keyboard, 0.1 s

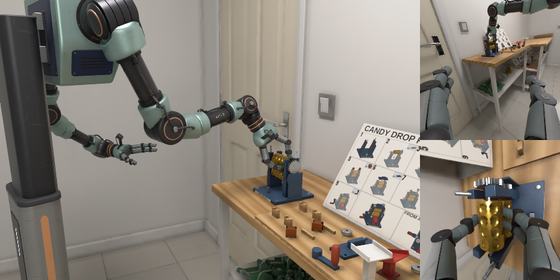R 251 365 1196, 59 81 -4, -78 55 -32, 36, tips 0 -26 145, 12 27 147, -12 27 146. L -288 408 1464, 90 2 -43, -42 19 -89, 126, tips 0 75 145, 12 -74 147, -12 -74 147. Base. Camera 1339, 0 23 97, 100 2 0

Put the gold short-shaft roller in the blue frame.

R> f1 x14 thumb 0 -14 7 index 0 12 4 middle 0 12 5
